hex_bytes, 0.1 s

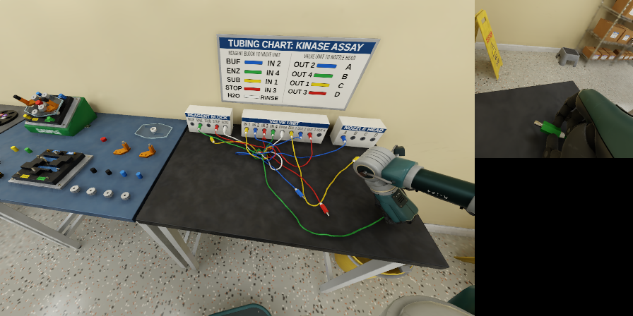R 473 523 255, 23 97 12, 59 -3 -81, 1, tips 18 35 107, 19 57 106, 6 45 62, -11 43 55, -22 42 50. Base. Head -12 46. Camera 537, 0 72 69, 100 0 0

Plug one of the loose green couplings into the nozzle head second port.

7F17FE838800800800FFF800800800800800800800800800800800800800800800800800800800800
